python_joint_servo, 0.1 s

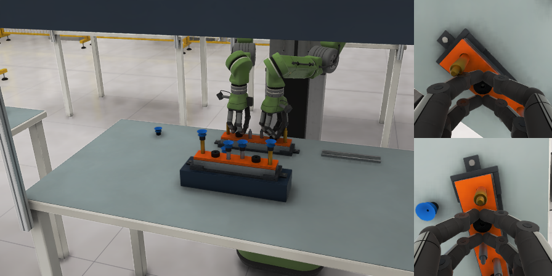R joints -11 -11 43 72 132 132 -27, 468 -123 66, 0 0 -100, -98 18 0, 0, tips 18 -11 146, 18 3 144, -18 6 146, -18 -7 145. L joints -26 0 36 68 133 131 -67, 470 8 67, 0 0 -100, 70 -72 0, 0, tips 19 6 144, 18 -6 147, -18 -7 145, -18 6 146. Torso joints 827. Base. Camera 1905 266 726, -85 -31 -42, -33 94 -3
right.servo_j([-0.191, -0.188, 0.751, 1.265, 2.298, 2.304, -0.475])
right.gripper.move(0.000)
right.move_thumb(0.018, -0.011, 0.146)
right.move_index(0.018, 0.003, 0.144)
right.move_middle(-0.018, 0.006, 0.146)
right.move_ring(-0.018, -0.007, 0.145)
left.servo_j([-0.453, -0.006, 0.631, 1.191, 2.314, 2.282, -1.176])
left.gripper.move(0.000)
left.move_thumb(0.019, 0.006, 0.144)
left.move_index(0.018, -0.006, 0.147)
left.move_middle(-0.018, -0.007, 0.145)
left.move_ring(-0.018, 0.006, 0.146)
torso.move(0.827)
base.move(0.000, 0.000, 0.000)

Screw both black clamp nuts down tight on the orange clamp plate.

right.servo_j([-0.190, -0.218, 0.819, 1.209, 2.317, 2.276, -0.954])
right.move_thumb(0.018, -0.009, 0.145)
right.move_middle(-0.018, 0.004, 0.145)
right.move_ring(-0.018, -0.005, 0.144)
left.move_thumb(0.018, 0.006, 0.144)
left.move_index(0.018, -0.002, 0.145)
left.move_middle(-0.018, -0.005, 0.143)
left.move_ring(-0.018, 0.002, 0.145)
